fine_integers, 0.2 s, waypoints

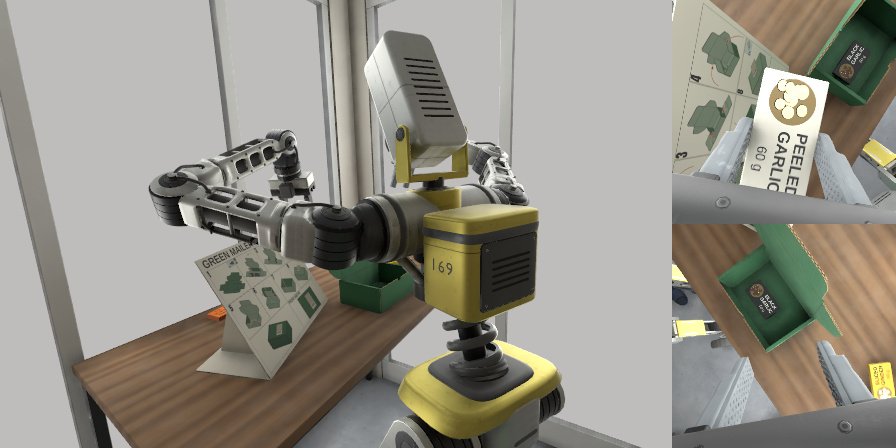R 480 -269 371, 0 38 -93, 100 1 0, 60. L 398 148 318, 26 -26 -93, -71 -70 -1, 57. Base. Camera -431 459 438, 88 -45 -17, -46 -88 -7
48023,-26941,37099,-20043,-20183,-3943,6019,39787,14757,31812,27264,-11436,5273,5727,0,0,0

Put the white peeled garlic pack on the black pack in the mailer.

48033,-26959,37094,-20038,-20179,-3952,6019,37980,8205,31511,26224,-13050,5043,5552,-4,1,2
